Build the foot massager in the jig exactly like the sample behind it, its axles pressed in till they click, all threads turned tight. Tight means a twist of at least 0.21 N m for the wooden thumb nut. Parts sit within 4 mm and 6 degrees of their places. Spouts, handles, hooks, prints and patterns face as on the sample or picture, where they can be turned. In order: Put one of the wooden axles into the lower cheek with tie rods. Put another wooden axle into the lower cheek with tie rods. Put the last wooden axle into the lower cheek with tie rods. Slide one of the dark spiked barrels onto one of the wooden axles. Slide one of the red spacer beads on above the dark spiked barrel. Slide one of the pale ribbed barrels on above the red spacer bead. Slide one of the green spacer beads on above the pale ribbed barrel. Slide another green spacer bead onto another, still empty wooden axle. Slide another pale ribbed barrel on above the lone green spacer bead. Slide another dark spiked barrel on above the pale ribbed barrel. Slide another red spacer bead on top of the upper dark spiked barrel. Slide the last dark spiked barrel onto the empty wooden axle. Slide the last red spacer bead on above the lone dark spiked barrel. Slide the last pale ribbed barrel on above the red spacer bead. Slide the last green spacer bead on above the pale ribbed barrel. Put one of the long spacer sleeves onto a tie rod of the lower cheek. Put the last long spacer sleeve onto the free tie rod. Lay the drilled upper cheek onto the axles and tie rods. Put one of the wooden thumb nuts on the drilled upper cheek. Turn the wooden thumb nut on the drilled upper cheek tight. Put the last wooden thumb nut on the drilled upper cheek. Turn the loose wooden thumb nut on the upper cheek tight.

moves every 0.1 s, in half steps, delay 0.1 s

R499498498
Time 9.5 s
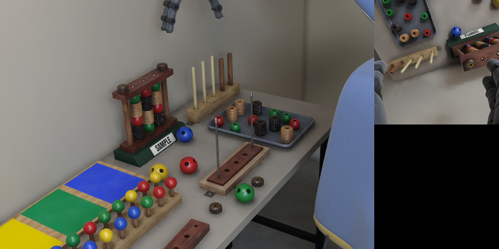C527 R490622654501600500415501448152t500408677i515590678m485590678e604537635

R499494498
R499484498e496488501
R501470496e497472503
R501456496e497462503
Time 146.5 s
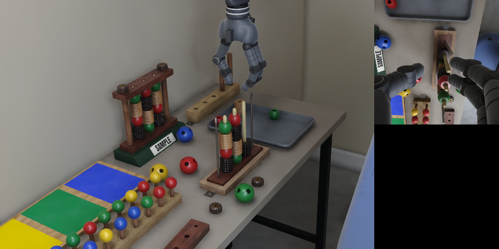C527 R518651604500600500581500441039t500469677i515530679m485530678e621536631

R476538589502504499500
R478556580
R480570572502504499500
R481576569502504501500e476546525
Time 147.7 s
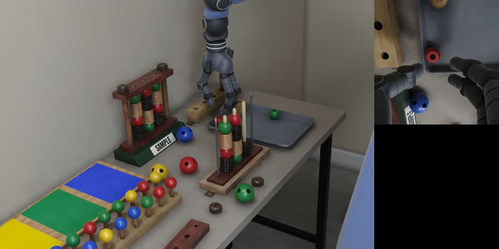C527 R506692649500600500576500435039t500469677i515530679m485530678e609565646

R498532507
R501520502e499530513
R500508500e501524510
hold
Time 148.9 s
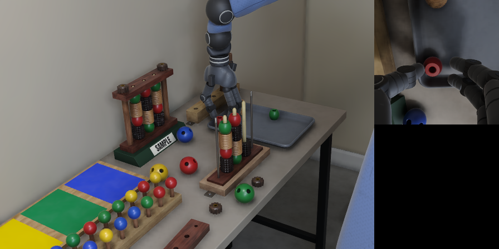C527 R509702648500600500575500434039t500469677i515530679m485530678e610573650

R524496475
R518496483
R508498492
R498500499
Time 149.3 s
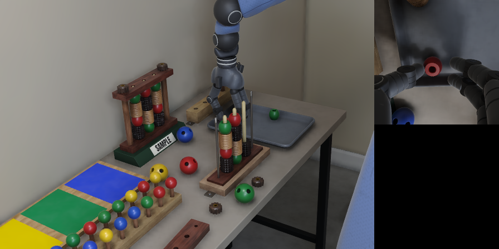C527 R513702644500600500575500434039t500469677i515530679m485530678e614573651

R493504504
R491506506
R493508504
R498508499
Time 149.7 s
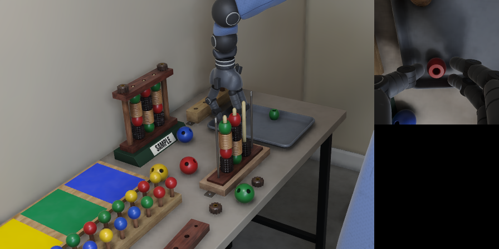C527 R512703646500600500575500434039t500469677i515530679m485530678e613574651

R501506498
R501500498
hold
hold
Rt500505500i500494500m500494500
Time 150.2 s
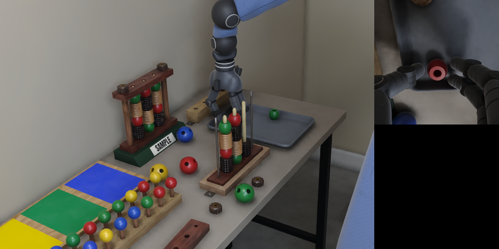C527 R512705646500600500575500434039t500469677i515530679m485530678e613575651

hold
Rt500505500i500494500m500494500
Rt500505500i500494500m500494500
Rt500505500i500494500m500494500
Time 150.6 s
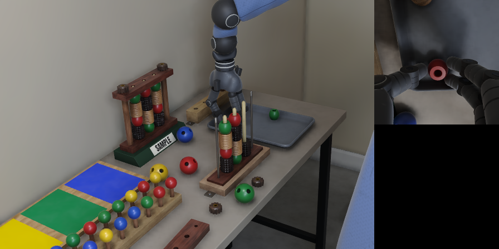C527 R512705646500600500575500434028t500474677i515524679m485524679e613575651

Rt500501499i500498499m500499499
Rt500505498i500496498m500497498
Rt500509497i500493497m500494498
Rt500511496i500491497m500492498
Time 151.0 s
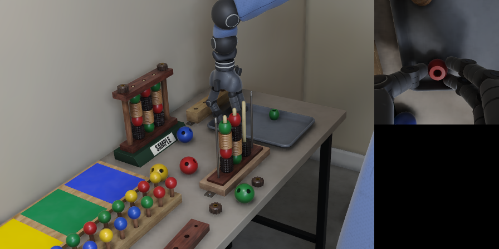C527 R512705646500600500575500434025t500475677i515523678m485522678e613575651

Rm500493498
R499488498
R499474498e501486496
R500454494i500491497e504474491
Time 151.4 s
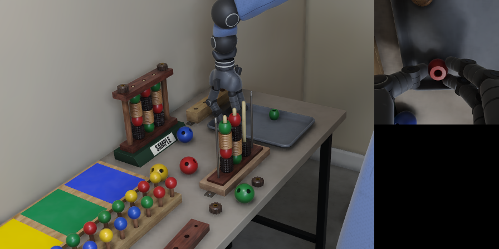C527 R512704646500600500575500434023t500476676i515523678m485521678e613575651

R501432489
R503416481
R505404464500498500500
R509404446499496498500e513450480
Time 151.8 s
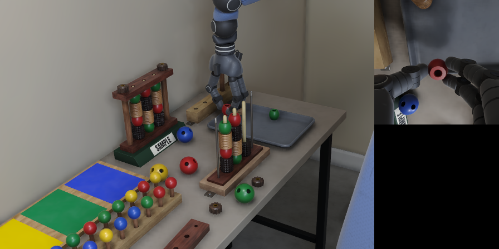C527 R512689643500600500575501434023t500476676i515523678m485521678e616567648

R510408435499494498500e510448477
R509410431e513452478
R510410429499496498500e513454478
R512412429499496498500e510454477
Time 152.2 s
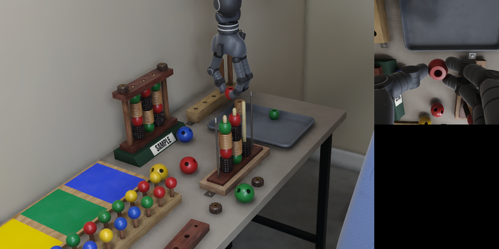C527 R514669630499600501577501437023t500476676i515523678m485521678e620555644

R512412427499496498500e510456475
R512422418499496498500e507442465
R511442408498496499500e503434458
R513462408498496499500e500452467
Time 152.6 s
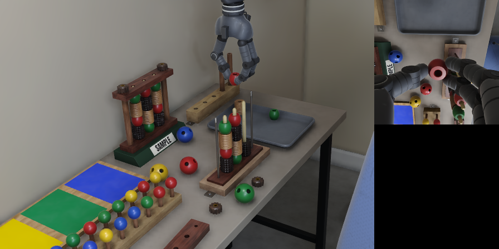C527 R517652614500600501579501439023t500476676i515523678m485521678e622544637

R514480413499496498500
R512498429
R508512444498498501500
R505518464
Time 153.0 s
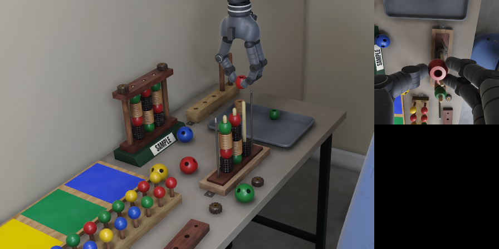C527 R520649597500600501581501441023t500476676i515523678m485521678e621536631

R503518479
R501514489
hold
hold
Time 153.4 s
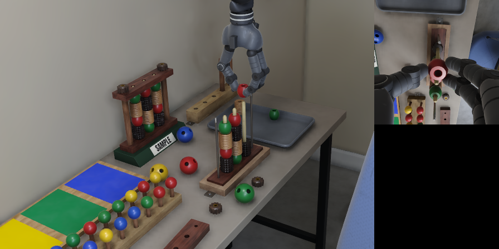C527 R520653593500600501581500441023t500476676i515523678m485521678e619538633

hold
R499506498
R499516496
R499524496e491512506
R499528498e492512508
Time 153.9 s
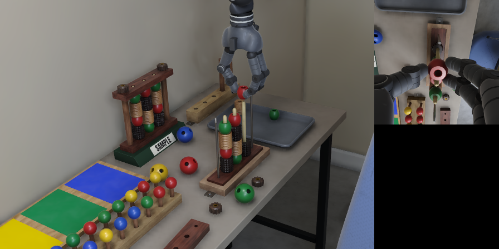C527 R520655593500600500581500441023t500476676i515523678m485521678e619539633

R501534498e491520513
R501544498e486528516
R499560498e480536520
R499572498e477542523
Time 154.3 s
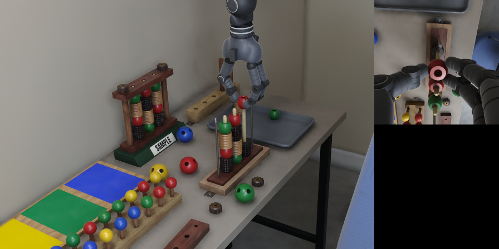C527 R520663593500600500581500441023t500476676i515523678m485521678e616542635

R499572498e476544521
R499566498e478542520
R501556498e482536517
R501544498
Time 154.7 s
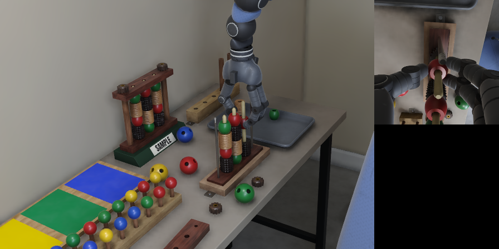C527 R520679593500600500581500441023t500476676i515523678m485521678e610551639

R499532498
R499520498
R499508498
hold
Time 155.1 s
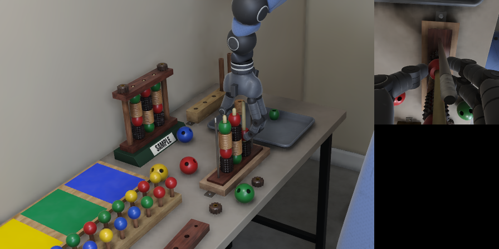C527 R520687593500600500581500441023t500476676i515523678m485521678e607555641

hold
Rt500507498i500493498m500495499
Rt500502499i500497499m500498499
R499496498t500499500i500501500m500501500
Rt500498500i500502500m500502500
R499496498t500497500i500503500m500503500
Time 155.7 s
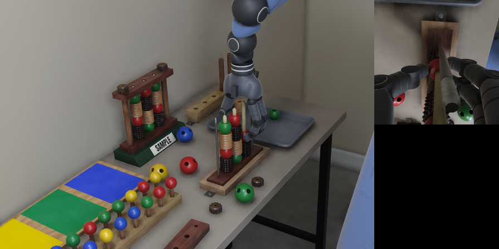C527 R520687593500600500581500441025t500475676i515524679m485522678e607555641

R501494498t500496500i500504500m500504500
R501482498t500494500i500506500m500508500
R501468498
R499444496m500504500e519472487
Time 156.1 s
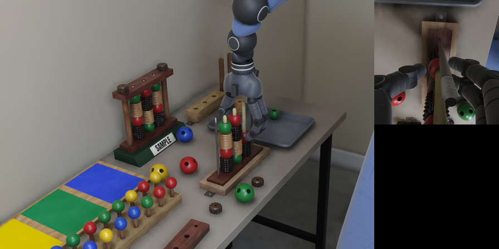C527 R520685594500600500581500441034t500471676i515528679m485527678e608555641

R499422496e526458481
R501402496t500499500e531452477
R500394500e537452476
R500394515e541456477
